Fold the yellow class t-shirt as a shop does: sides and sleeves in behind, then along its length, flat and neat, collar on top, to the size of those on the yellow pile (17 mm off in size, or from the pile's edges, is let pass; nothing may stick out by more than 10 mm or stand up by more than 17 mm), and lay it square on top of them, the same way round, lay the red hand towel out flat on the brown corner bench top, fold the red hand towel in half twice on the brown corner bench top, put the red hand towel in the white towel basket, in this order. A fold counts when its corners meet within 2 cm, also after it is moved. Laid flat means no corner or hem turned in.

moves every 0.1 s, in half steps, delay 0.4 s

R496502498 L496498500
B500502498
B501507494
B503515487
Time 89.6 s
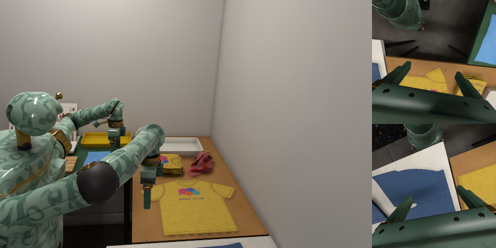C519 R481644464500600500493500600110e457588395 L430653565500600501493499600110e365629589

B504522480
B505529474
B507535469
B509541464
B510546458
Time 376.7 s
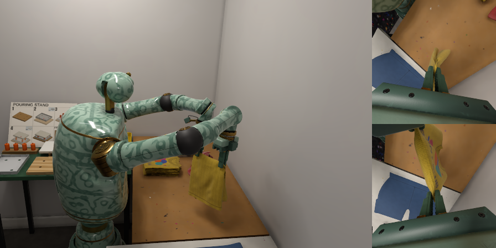C519 R550643527494600494570508570008e511592471 L527643554494600494570508571006e486601612

R508504488496484504500 L497504474496484503500
R510504485496480504500 L495504466496480504500
R512506484494476504500 L494506459495476506500
R514508480494472504500 L494506454493472505500
R514510480491470505500 L495508451493470505500
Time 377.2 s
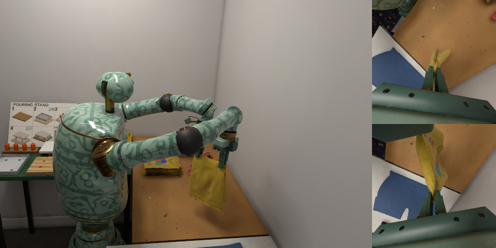C519 R550644526493599493567510574008e511591471 L527643552493599493567510574006e486601610

R514510480489470504500 L496510449491470505500
R513510482489470504500 L496510449491470505500
R511510483490470502500 L496510449491470505500
R511510483492470503500 L498510450492470503500
R509508487492472503500 L498510454492472503500
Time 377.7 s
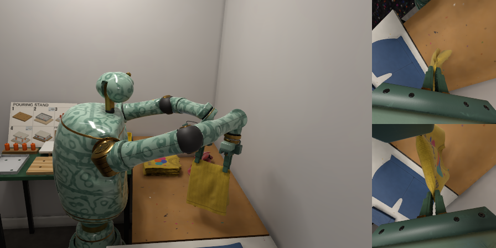C519 R554646521492599485547517586008e512591474 L527645540491599485547517587006e486602603

R508508488491476500500 L500510460492476503500
R505510489491478500500 L500510464492478503500
R503512490493478501500 L500510464493478501500
R503512490493478501500 L502512465493478501500
R503514490491478500500 L500514464493478501500
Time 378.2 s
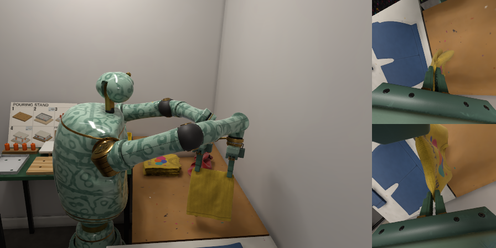C519 R557649517494597475521526594007e512590476 L526649527494597475521525594006e486604597

R504516493492478498500 L502516465493476501500
R504516493492478498500 L502516465491476500500
R502516492494478499500 L502514465491478500500
R500514491494478499500 L503516468493480501500
R500514491494482499500 L503514470494482499500
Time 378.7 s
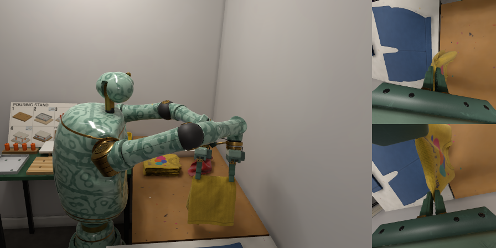C519 R559653514500594466499534594007e512590477 L527653516500595467499533595006e486606592

R499512493494484499500 L502512474494482499500
R500510496494486499500 L502512479494484499500
R499508497496488498500 L502510483496488498500
R499506497498492499500 L500506487498492499500
R497504496498494499500 L500502491498494499500
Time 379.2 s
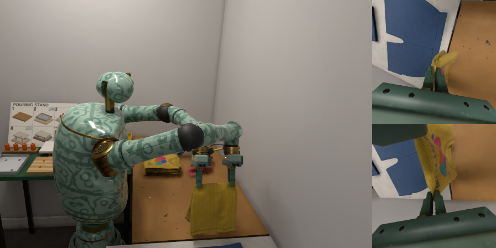C519 R560658511508592461482539590007e512591476 L529657507508592462482539590006e486608588

R498502499
L500500500
hold
hold
hold
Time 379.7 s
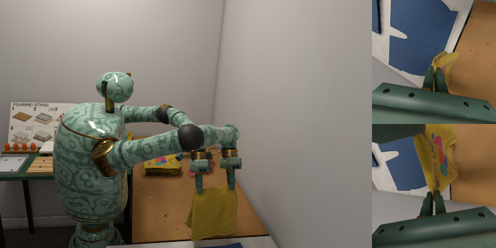C519 R560660510512591460475542587007e512591475 L529659504512591460475542587006e485608587

hold
hold
hold
hold
hold
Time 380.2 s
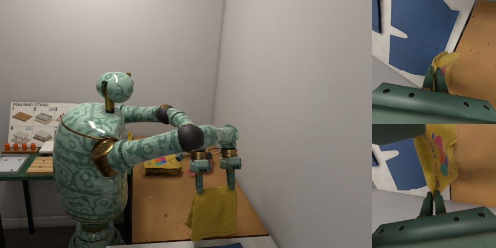C519 R560660511512591460475542587007e512591475 L529660504512591460474542587006e485609587

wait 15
R497502501 L497502501
R499508502 L497508501
R498516504 L498516504
R497522505 L497520505
R496524507 L496522507
R496524509 L496524509e504504511
R495520511 L496522512
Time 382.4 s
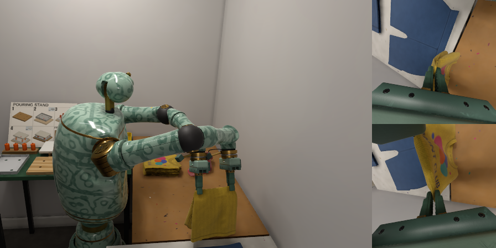C519 R560661511512591460475542587007e512591476 L529661504512591460474542587006e485609587

R496516513 L496516512
R496510518 L494510517
R493506523 L493506523
R489504530 L491502531
R488502537 L489502535
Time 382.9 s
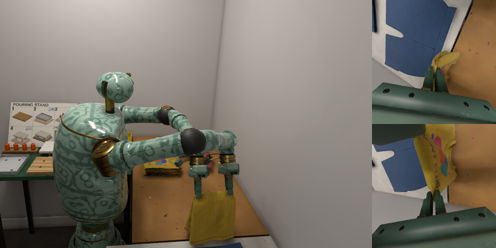C519 R559668513512591460475542587007e514595478 L529668507512591460474542587006e487611590

R488502539 L488502539
R487504540 L487504540500500500500
R486508542 L489508541
R487510545 L488510543
R487514545 L487514545
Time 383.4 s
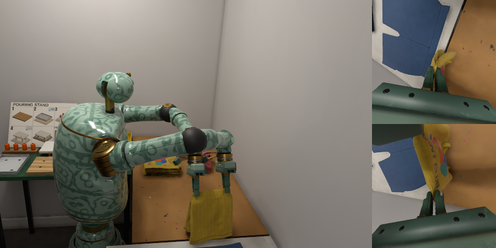C519 R556669522512591460475542587007e516596484 L526669515512591459474542587006e488610600

R487516545 L486516547
R487518545 L487518545e496494540
R486518542 L488518543e495494538
R488520539 L489520539e495502538
R488522537 L490522538e497510534
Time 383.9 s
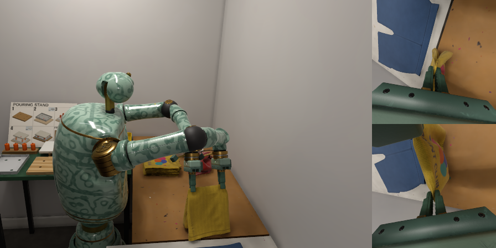C519 R553673534512591459475542587007e517599494 L522673527512591459474542587006e488609613

R489524535 L489524535e497510530
R490526533 L490526533501500498500e495514533
R489526530 L491528531e495512529
R489528530 L492530530e495516529
R490530529 L491528527e496514522
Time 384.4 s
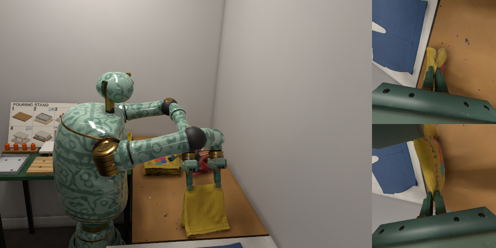C519 R550679544512591459475542587007e517604504 L519679538511591459474542587006e486610623

R493530528 L491530527e496516522
R492532525 L493532528
R492534525 L492534525502498501500
R493536523502500501500 L493534523
R493536523504500502500 L491536522504500502500
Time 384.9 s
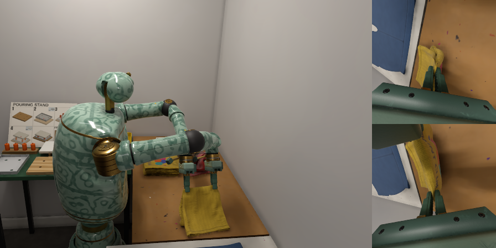C519 R547687553512591459475542587007e516610512 L517687546512591459475542587006e485614630

R493536523506498501500 L492538521504500502500
R494538521 L495538520504500500500
R494534517504500500500 L496534518504500500500
R496532513504500500500 L495532515504500500500
R496530512504500502500 L495530511504500502500
